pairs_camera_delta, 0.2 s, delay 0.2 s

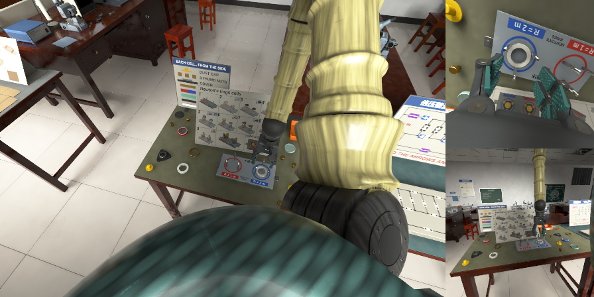R 183 53 902, -1 59 80, -96 -23 16, 66. Base. Head -38 54. Camera 832, 0 -59 -81

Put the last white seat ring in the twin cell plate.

position x=-83 y=-20 z=-17 rotation rx=-0.1 ry=+0.2 rz=-0.2 | base forward=+0 left=+0 turn_left=+0.0
